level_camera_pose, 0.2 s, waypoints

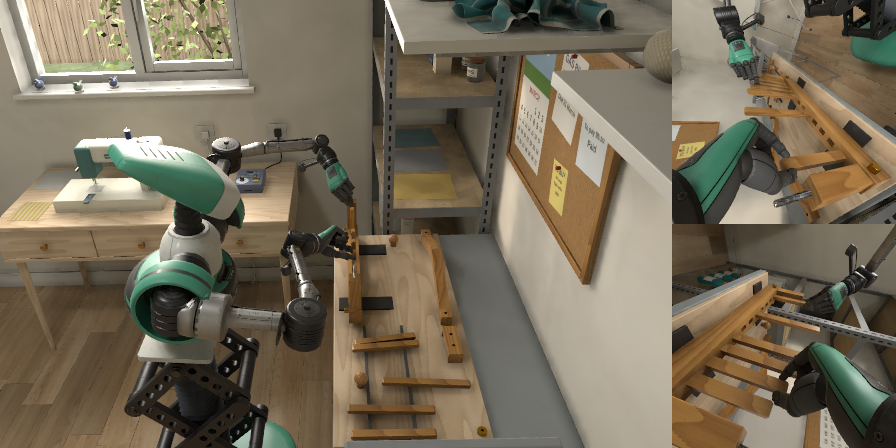R 16 982 1431, 87 49 2, -2 -1 100, 6, tips 15 32 125, 15 62 126, 7 44 67, -10 41 60, -21 40 54. L 17 984 1754, 58 81 -2, 5 -1 100, 8, tips 16 -29 125, 16 -60 126, 6 -43 68, -10 -41 60, -21 -40 55. Base. Camera 1185, -2 52 85, 100 3 0
R504745608587549502498499600006t500500500i500500500m500500500r500500500l500500500 L504746688558581498505499600008t500500500i500500500m500500500r500500500l500500500 B500500500

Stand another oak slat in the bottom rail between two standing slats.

R504746608587550502498499600000t501508498i501492498 L504747688558581497505500600000t501493499i501506499r500501500
